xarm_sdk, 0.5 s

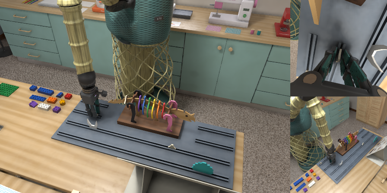R 474 -533 42, 0 0 -100, 71 -71 0, 22. Base. Camera 1408 -691 935, -68 33 -66, 45 89 -1
arm.set_servo_cartesian([474.3, -533.0, 41.7, -179.9, -0.1, 45.1])
arm.set_gripper_position(167)
base.move(0.0, 0.0, 0.0)

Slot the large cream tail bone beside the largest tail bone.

arm.set_servo_cartesian([473.3, -533.5, 41.1, -179.9, -0.2, 44.6])
arm.set_gripper_position(0)
